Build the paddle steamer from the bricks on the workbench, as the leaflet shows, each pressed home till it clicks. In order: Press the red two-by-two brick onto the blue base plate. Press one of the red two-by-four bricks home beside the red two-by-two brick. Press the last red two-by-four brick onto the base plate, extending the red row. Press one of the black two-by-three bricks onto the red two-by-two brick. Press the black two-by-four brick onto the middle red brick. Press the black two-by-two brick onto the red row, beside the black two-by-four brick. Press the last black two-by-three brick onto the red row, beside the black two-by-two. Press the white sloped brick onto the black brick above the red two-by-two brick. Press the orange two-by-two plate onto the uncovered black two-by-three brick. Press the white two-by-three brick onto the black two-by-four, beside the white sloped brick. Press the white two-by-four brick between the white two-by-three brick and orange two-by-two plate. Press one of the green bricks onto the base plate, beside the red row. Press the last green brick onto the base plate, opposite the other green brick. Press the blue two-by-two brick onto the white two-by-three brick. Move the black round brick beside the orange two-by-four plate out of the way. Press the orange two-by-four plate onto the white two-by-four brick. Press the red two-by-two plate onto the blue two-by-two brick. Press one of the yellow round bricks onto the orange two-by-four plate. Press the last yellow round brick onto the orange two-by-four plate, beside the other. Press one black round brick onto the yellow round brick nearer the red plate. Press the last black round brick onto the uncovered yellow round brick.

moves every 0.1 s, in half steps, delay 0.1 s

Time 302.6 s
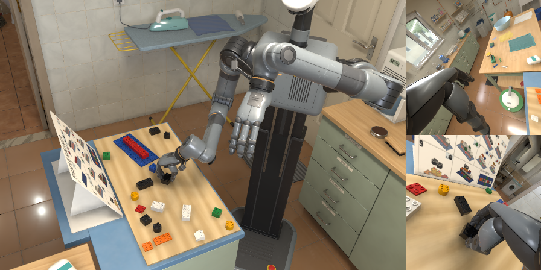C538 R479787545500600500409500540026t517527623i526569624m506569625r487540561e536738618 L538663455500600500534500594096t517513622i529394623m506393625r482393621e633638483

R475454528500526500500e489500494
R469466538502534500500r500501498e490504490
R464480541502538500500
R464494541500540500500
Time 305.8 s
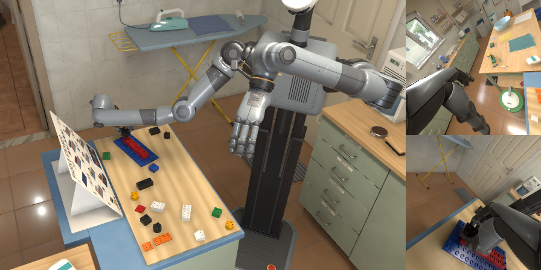C538 R426778607499600499575502566026t517527623i526569624m506568625r486543557e495722573 L538663455500600500534500594096t517513622i529394623m506393625r482393621e633638483

hold
R500500502
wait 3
R502504500
R502510502502498500500
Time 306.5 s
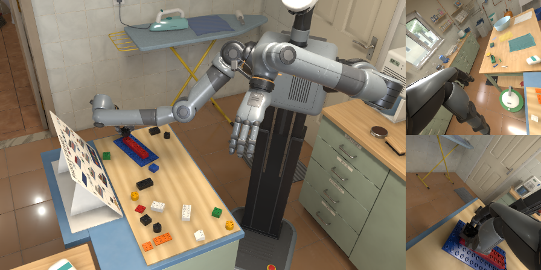C538 R426778607499600499575502566026t517527623i526569624m506568625r486543557e495722573 L538663455500600500534500594096t517513622i529394623m506393625r482393621e633638483

R504516501502496500500
R506516501502496500500
R504514499500496500500
R504510499
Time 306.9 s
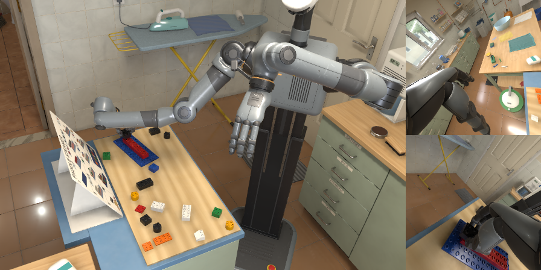C538 R427781607499600500573501568026t517527623i526569624m506568625r486543557e496723573 L538663455500600500534500594096t517513622i529394623m506393625r482393621e633638483

R502506500
R500504500
R500504500
R502504500
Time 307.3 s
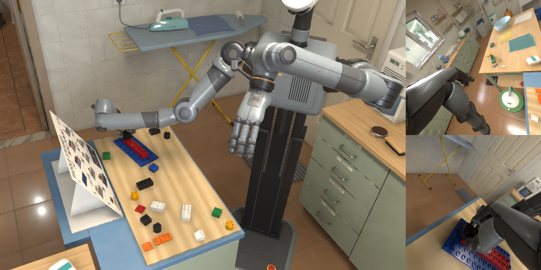C538 R428783607499600500573501569026t517527623i526569624m506568625r486543557e497724573 L538663455500600500534500594096t517513622i529394623m506393625r482393621e633638483

R502506500
R502508500
R500512500
R500518500500500498500
